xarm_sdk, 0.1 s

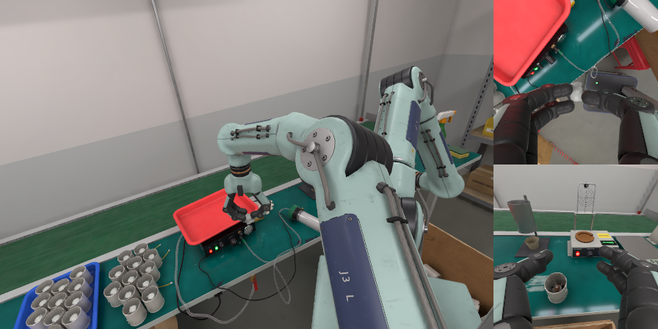R -14 -783 151, 58 -72 -38, -78 -63 0, 80, tips 0 -52 176, 15 51 178, -15 51 178. L 421 -327 229, 0 0 -100, -98 -18 0, 12, tips 0 21 159, 15 -14 160, -15 -13 160. Camera 165 200 764, 35 -79 -50, -93 -34 -12
right.set_servo_cartesian([-14.0, -783.3, 151.2, 179.7, -67.8, -50.6])
right.set_gripper_position(449)
right.move_thumb(0.0, -52.3, 176.4)
right.move_index(15.2, 50.6, 178.0)
right.move_middle(-15.2, 50.6, 177.8)
left.set_servo_cartesian([420.6, -327.1, 228.6, -179.8, 0.1, -79.9])
left.set_gripper_position(65)
left.move_thumb(0.0, 20.7, 159.2)
left.move_index(15.2, -13.8, 160.2)
left.move_middle(-15.2, -13.1, 160.2)

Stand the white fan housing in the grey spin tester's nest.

right.set_servo_cartesian([-30.2, -738.9, 121.1, 179.8, -68.9, -49.2])
right.set_gripper_position(452)
right.move_thumb(0.0, -52.8, 175.8)
right.move_index(15.2, 50.2, 178.0)
right.move_middle(-15.2, 50.9, 177.8)
left.set_servo_cartesian([420.4, -327.4, 228.7, -179.8, 0.1, -79.9])
left.set_gripper_position(0)
left.move_thumb(0.0, 15.9, 157.0)
left.move_index(15.2, -10.2, 158.5)
left.move_middle(-15.2, -10.0, 158.9)
